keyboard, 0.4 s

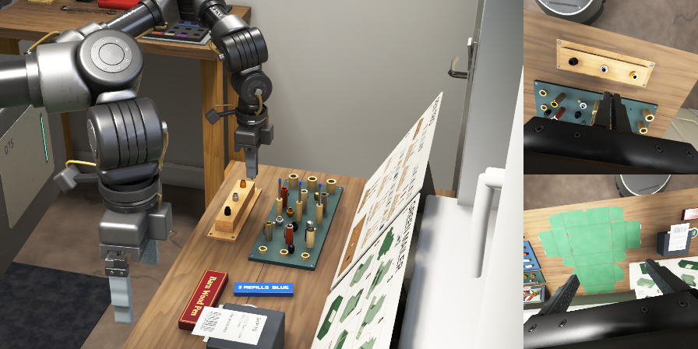R -150 639 836, 0 100 0, 14 0 99, 110. L -16 917 1603, 1 100 0, 26 0 96, 5. Base. Camera 1022, 0 50 87, 100 -1 0

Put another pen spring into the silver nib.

L> a28 f8 s8 x5
